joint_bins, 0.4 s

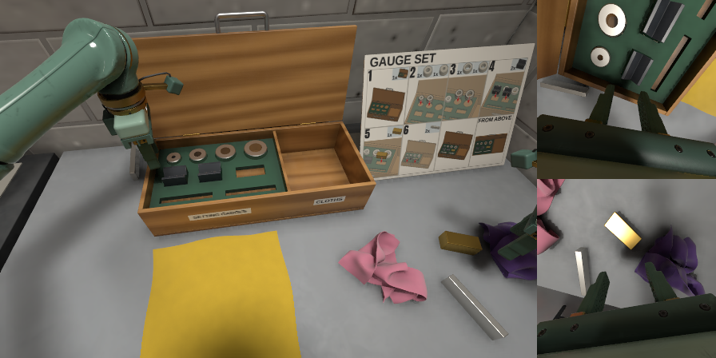R joints 29 91 -32 120 113 -95 17, 360 -435 105, 1 1 -100, 67 -74 0, 54. L joints 74 38 -55 91 123 -139 27, 533 239 145, -1 0 -100, -94 -34 1, 36. Torso joints 309. Base. Head 0 50. Camera 155 0 520, 64 0 -77, 0 -100 0

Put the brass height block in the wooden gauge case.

136 96 130 118 124 96 93 126 124 141 133 124 124 134 160 82 128 128 128 128 128 128
